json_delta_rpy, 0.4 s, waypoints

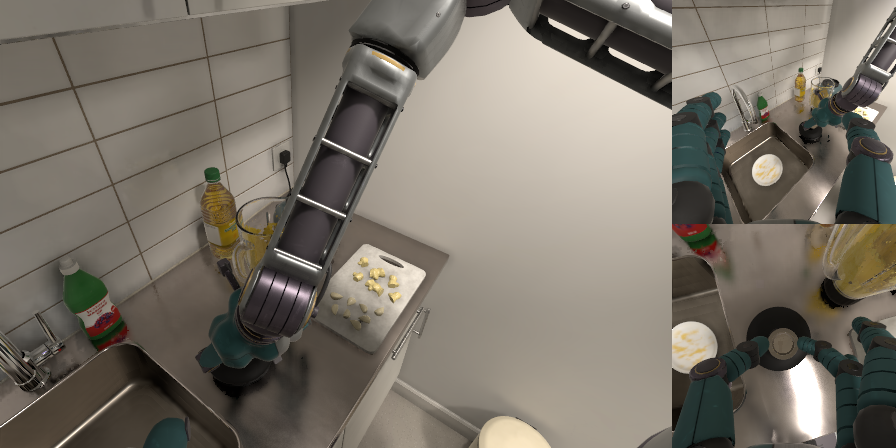R 721 -34 93, 46 -17 -87, -27 -96 4, 48, tips 0 -41 232, 37 124 232, 0 35 234, -37 124 232. L 588 297 438, 73 -63 -25, -66 -74 -6, 202, tips 0 120 232, 37 -117 234, 0 -117 234, -37 -117 234. Camera 359 227 740, 41 -66 -63, -83 -56 5

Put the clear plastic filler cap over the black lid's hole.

{"right": {"position": {"x": 13.7, "y": 3.8, "z": 0.3}, "rotation": {"roll": 0.2, "pitch": -0.6, "yaw": 1.0}, "grip": 0.16, "thumb": {"thumb_x": 0.0, "thumb_y": 7.7, "thumb_z": -1.9}, "index": {"index_x": 0.0, "index_y": -0.2, "index_z": 0.1}, "middle": {"middle_x": 0.0, "middle_y": -11.5, "middle_z": -3.3}, "ring": {"ring_x": 0.0, "ring_y": -0.2, "ring_z": 0.1}}, "left": {"position": {"x": 0.3, "y": -0.7, "z": 1.1}, "rotation": {"roll": 0.0, "pitch": -0.1, "yaw": -0.1}}}
